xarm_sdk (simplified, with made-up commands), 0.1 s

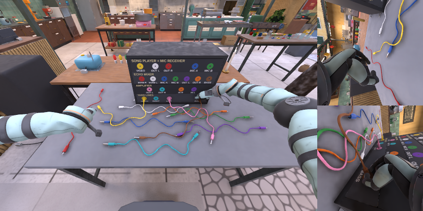R 701 -270 58, 52 5 -85, 0 100 6, 2, tips 17 28 92, 15 48 92, 5 38 52. L 473 336 117, 6 53 -85, -100 3 -5, 14, tips 14 -21 90, 14 -58 91, 5 -36 63. Base. Head 0 35. Camera 167 2 527, 71 0 -70, 0 -100 0
right.set_servo_cartesian([701.2, -269.7, 58.0, 176.2, 31.6, 178.1])
right.set_gripper_position(24)
right.move_thumb(17.2, 28.2, 91.5)
right.move_index(15.2, 48.4, 92.0)
right.move_middle(5.5, 37.6, 52.3)
left.set_servo_cartesian([473.3, 335.8, 116.7, -176.4, 32.1, -90.0])
left.set_gripper_position(144)
left.move_thumb(14.4, -20.8, 90.3)
left.move_index(14.1, -58.0, 91.4)
left.move_middle(5.3, -36.2, 62.6)
base.move(0.0, 0.0, 0.0)
head.move(0.0, 34.9)

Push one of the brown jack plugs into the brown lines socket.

right.set_servo_cartesian([706.8, -271.7, 53.6, 176.4, 31.8, 178.2])
right.set_gripper_position(0)
right.move_thumb(18.3, 53.7, 72.9)
right.move_index(21.4, 24.9, 72.8)
right.move_middle(5.4, 37.6, 52.3)
left.set_servo_cartesian([475.3, 335.0, 116.0, -176.5, 32.2, -90.1])
left.set_gripper_position(140)
left.move_thumb(14.4, -21.5, 89.9)
left.move_index(13.8, -58.3, 91.6)
left.move_middle(5.4, -36.2, 62.3)
base.move(0.2, 0.0, 0.0)
head.move(-0.1, 34.9)
